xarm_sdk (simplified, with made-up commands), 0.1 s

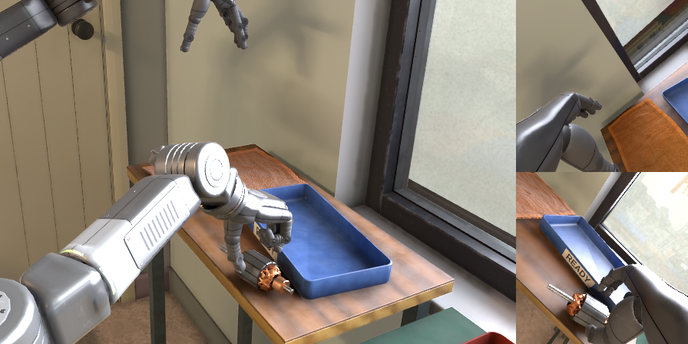R 490 -328 55, 14 4 -99, 94 30 15, 54, tips 15 13 124, 24 82 126, 6 82 125, -10 40 66, -21 39 59. L 569 46 284, 0 0 -100, -100 0 0, 96, tips 15 12 123, 21 -106 124, 4 -106 125, -13 -107 122, -28 -104 102. Camera 139 -1012 534, 41 81 -41, 90 -43 4
right.set_servo_cartesian([489.9, -327.8, 55.1, 171.6, 0.0, 107.4])
right.set_gripper_position(477)
right.move_thumb(15.1, 13.0, 124.3)
right.move_index(23.6, 81.9, 125.6)
right.move_middle(6.3, 81.9, 125.2)
right.move_ring(-9.9, 40.0, 65.6)
right.move_little(-21.3, 39.1, 59.1)
left.set_servo_cartesian([569.4, 46.2, 284.4, 179.9, 0.1, -90.0])
left.set_gripper_position(850)
left.move_thumb(15.0, 12.0, 123.1)
left.move_index(21.1, -105.6, 124.2)
left.move_middle(3.9, -106.2, 125.3)
left.move_ring(-12.6, -106.9, 121.5)
left.move_little(-28.2, -104.4, 102.2)

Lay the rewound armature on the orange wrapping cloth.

right.set_servo_cartesian([489.7, -327.9, 41.5, 171.5, 0.0, 107.4])
right.set_gripper_position(482)
right.move_thumb(15.1, 13.7, 124.4)
right.move_index(23.6, 80.8, 125.6)
right.move_middle(6.3, 80.9, 125.2)
right.move_ring(-9.9, 40.1, 65.4)
right.move_little(-21.1, 39.1, 59.0)
left.set_servo_cartesian([569.5, 46.1, 284.3, 179.9, 0.0, -90.0])
